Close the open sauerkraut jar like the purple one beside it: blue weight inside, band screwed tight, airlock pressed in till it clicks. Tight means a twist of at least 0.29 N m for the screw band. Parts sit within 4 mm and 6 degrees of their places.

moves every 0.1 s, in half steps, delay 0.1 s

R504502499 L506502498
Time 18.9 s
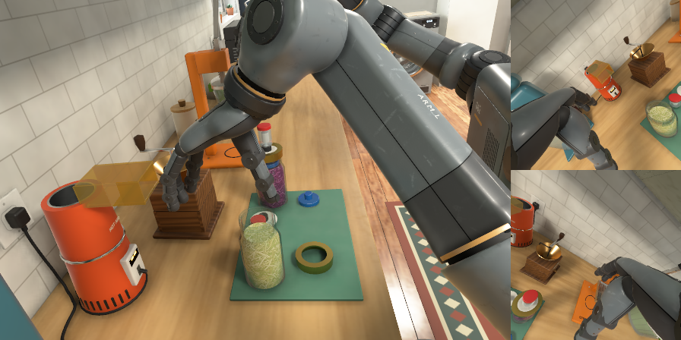C528 R500538473500600500404500528096t517487622i529606624m506607625r482607621e586541505 L483559346501600499596499473096t517513622i529394623m506393625r482393621e556566284

Lm500502500
Lm500519499r501511501
Lm500544486r504542495
Li500501500m500555464r505563468
Lm500541458r504551450
Lm500518469r501523457
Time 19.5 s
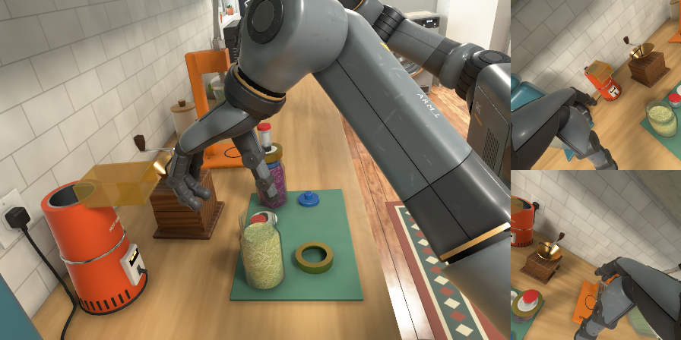C528 R500538473501600500404500528096t517487622i529606624m506607625r482607621e586541505 L483559346501600499596499473080t517513622i529394624m506438609r486437613e556566284

Lr500504479
Lm500501494r500501493
Li500501501m500500496r500499495
L506484498t500494502i499511502
L508454499t500489502i498517502r500499498
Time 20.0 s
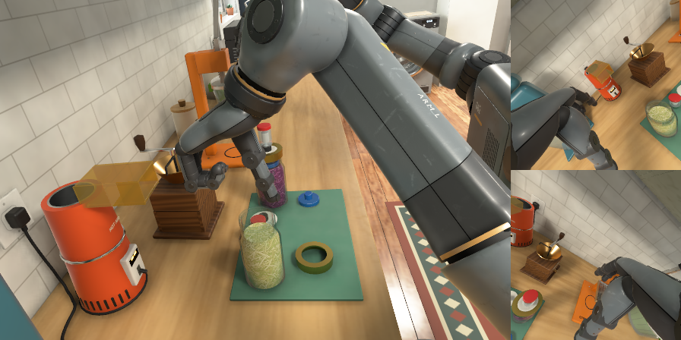C528 R500538473501600500404500528096t517487622i529606624m506607625r482607621e586541505 L483559346501600499596499473071t517513622i529395624m506456577r487461569e556566284

L518426508t500488501i499513500
L532410522t500488500i499509499e470438533
L548424541t500490500i499510500e484434525
L566452560501500502500t500488500i499512500e487452522
L574490574t500488500i499512500e483474522
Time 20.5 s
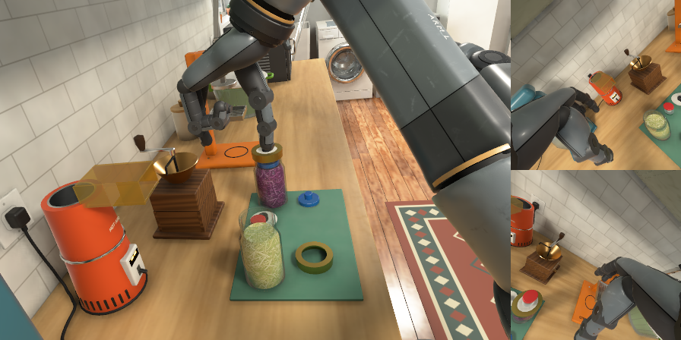C528 R499538473501600500404500528096t517487622i529606624m506607625r482607621e586541505 L488541351501600499596498473044t517496624i527415625m506456575r487460567e553553289

L570522580t500490500i499512500e474494523
R502502499 L561544581t500491500i500505500
L557556581t500493500i500505500
L551564581t500492500
L545568579t501491498i499514497m500500498r500500499
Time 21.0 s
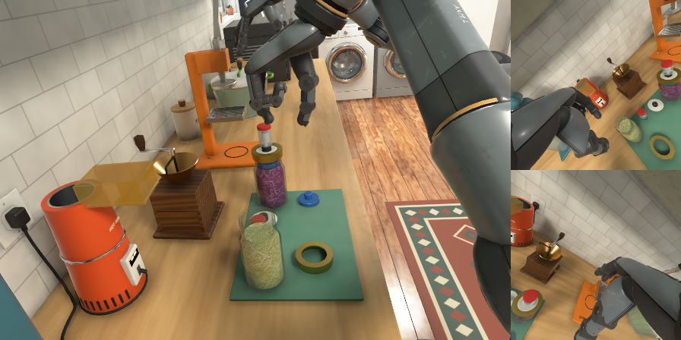C528 R500538473501600500404500528096t517487622i529606624m506607625r482607621e586541505 L505547373500600498596499473022t517481624i526430625m506456575r487460567e549550293

L540572577503502501500t500499500i500501500m500500499r500501500
L538574575t500495499i500504499r500500499
L534576577t499501500i500494501m500500501r500500501
L530578576t499500500
L525580576
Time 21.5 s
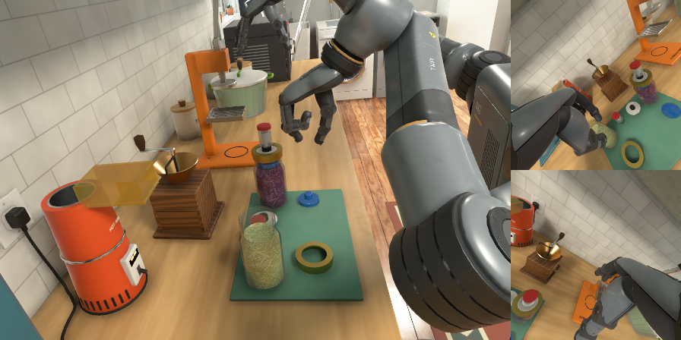C528 R500538473501600500404500528096t517487622i529606624m506607625r482607621e586541505 L515566395500600499596500472011t517474623i525436624m506456574r487460566e537555304

L523580575
L519582576502502499500
L516582575
L514584574r500500499
L509584574e481532567
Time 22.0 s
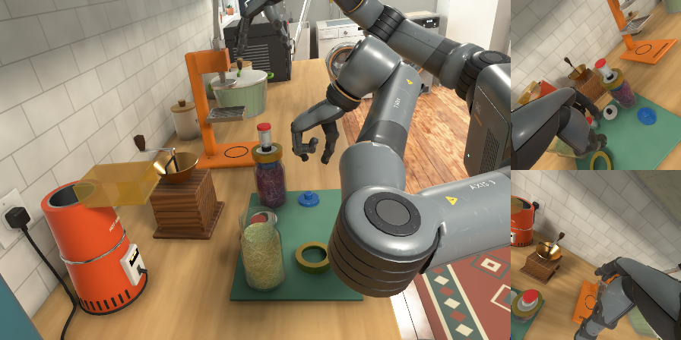C528 R500538473501600500404500528096t517487622i529606624m506607625r482607621e586541505 L519588416500600499596499472015t517475623i525432625m506456575r487460567e526564322

L505584573
L502584572
L499576563
L496564551503500501500
L495544532
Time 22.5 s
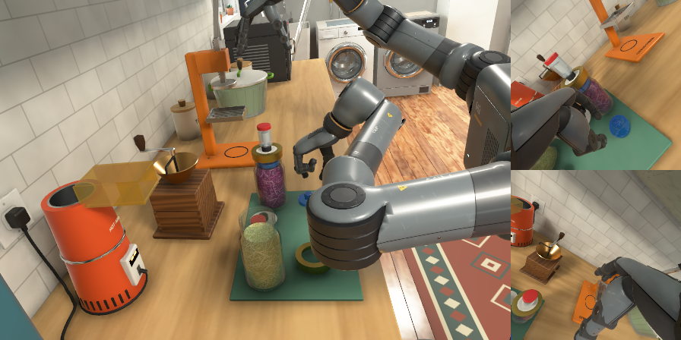C528 R500538473501600500404500528096t517487622i529606624m506607625r482607621e586541505 L520610436500600499596499472015t517475623i525432625m506456575r487460566e523573341

L498520511
hold
hold
hold
hold
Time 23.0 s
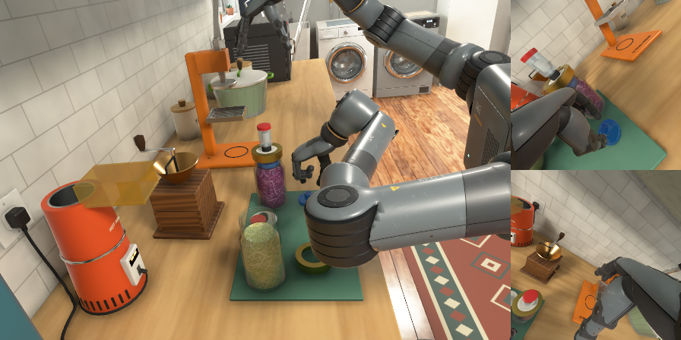C528 R500538473501600500404500528096t517487622i529606624m506607625r482607621e586541505 L519616440500600500596500472015t517475623i525432625m506456575r487460566e523576344

hold
L502502499
L504502499
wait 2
L504504499
L497522497
L492540497
